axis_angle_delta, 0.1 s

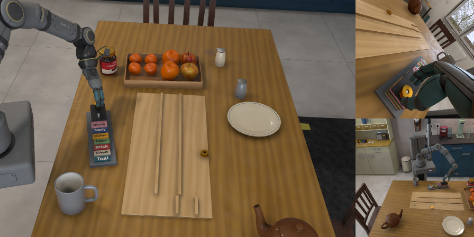R 388 263 83, 0 0 -100, 10 -100 0, 36, tips 13 15 105, 20 63 105, 5 64 105. Base. Camera 292 -963 1027, 23 73 -64, 96 -26 5

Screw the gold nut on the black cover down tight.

position: -0.2 0.0 0.1; rotation: 0.00 0.00 1.00 35.0; gripper: 3.6; thumb: 0.0 -0.1 0.0; index: 0.0 0.0 0.0; middle: 0.0 0.0 0.0
base: 0.0 0.0 0.0
